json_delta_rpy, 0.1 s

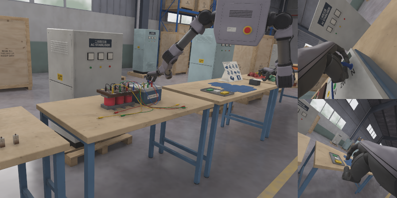R 511 -169 283, 42 43 -80, 61 51 60, 10, tips 15 29 108, 22 64 110, 5 43 75, -11 40 66, -27 38 59. L 289 724 138, -20 33 -92, -37 -90 -24, 0, tips 8 -37 107, 21 -54 110, 5 -45 61, -12 -44 55, -28 -40 51. Base. Camera -1606 -156 552, 88 40 -26, 43 -90 7

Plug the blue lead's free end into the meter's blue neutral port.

{"left": {"position": {"x": 1.6, "y": 1.6, "z": 4.0}, "thumb": {"thumb_x": -2.0, "thumb_y": 8.0, "thumb_z": 5.0}, "index": {"index_x": 1.0, "index_y": -10.0, "index_z": 6.0}, "middle": {"middle_x": 0.0, "middle_y": 2.5, "middle_z": 2.5}, "ring": {"ring_x": 0.0, "ring_y": 1.0, "ring_z": 3.0}, "little": {"little_x": 0.0, "little_y": 1.0, "little_z": 3.0}}}
